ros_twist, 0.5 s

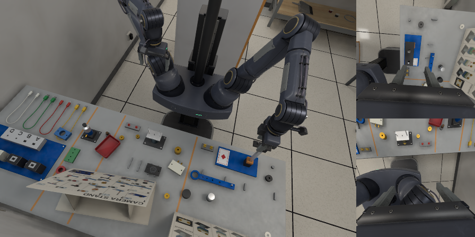R 155 -201 353, 0 0 -100, 0 -100 0, 110. L 376 327 289, 0 0 -100, 100 -3 0, 48. Base. Camera 806 41 1002, -53 -8 -85, -26 96 7

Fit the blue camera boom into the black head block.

right_twist: {linear: {x: 0.001, y: 0.000, z: 0.000}, angular: {x: 0.00, y: 0.00, z: 0.00}}
right_gripper: {position: 0.110}
left_twist: {linear: {x: 0.117, y: -0.116, z: -0.143}, angular: {x: 0.00, y: 0.00, z: 0.00}}
left_gripper: {position: 0.048}
cmd_vel: {linear: {x: 0.000, y: 0.000}, angular: {z: 0.000}}
